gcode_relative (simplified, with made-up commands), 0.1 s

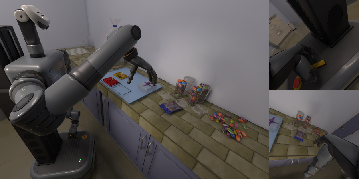R 566 -205 1061, 1 0 -100, 100 0 1, 96, tips 17 -11 123, 29 104 124, 6 105 125, -18 105 121. L 43 125 269, 0 0 -100, 17 99 0, 15, tips 17 -24 108, 26 -68 109, 6 -44 75, -13 -40 67. Base. Camera 423 -712 1345, 19 82 -54, 98 -17 8

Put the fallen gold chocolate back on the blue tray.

T2 G91 G1 X0.0 Y0.0 Z-1.5 A0.0 B0.0 C0.0 S15.0
